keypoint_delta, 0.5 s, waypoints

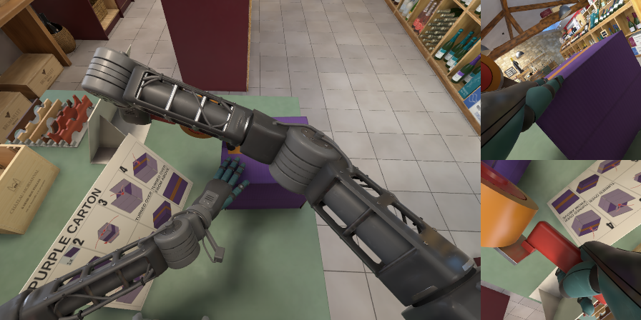R -249 398 444, -14 36 92, -24 89 -38, 0, tips 32 78 87, 21 96 126, 6 40 79, -8 23 77. L -36 578 237, 17 92 36, -38 40 -83, 33, tips 56 -103 75, 27 -146 94, 5 -156 98, -18 -147 95. Base. Head -25 58. Camera 757, 0 85 53, 100 0 0

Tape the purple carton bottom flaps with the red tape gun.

R456509498501502499502502499t499513478i500500500m500500497r501497495 L501512502500497501488514475t499500501i500510511m498512513r501511511 B500500500
